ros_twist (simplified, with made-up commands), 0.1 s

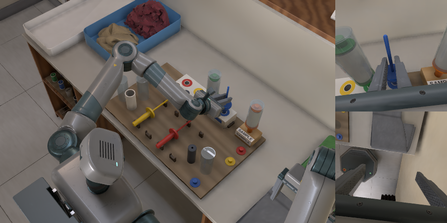R 379 -469 477, 0 0 -100, 0 -100 0, 128. L 753 70 169, 88 0 -47, 0 -100 0, 18. Base. Camera -145 -535 1461, 41 45 -80, 74 -67 0

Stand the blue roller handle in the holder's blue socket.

right_twist: {linear: {x: 0.000, y: 0.000, z: 0.000}, angular: {x: 0.00, y: 0.00, z: 0.00}}
right_gripper: {position: 0.128}
left_twist: {linear: {x: 0.000, y: 0.000, z: 0.000}, angular: {x: 0.00, y: 0.00, z: 0.00}}
left_gripper: {position: 0.024}
cmd_vel: {linear: {x: 0.000, y: 0.000}, angular: {z: 0.00}}
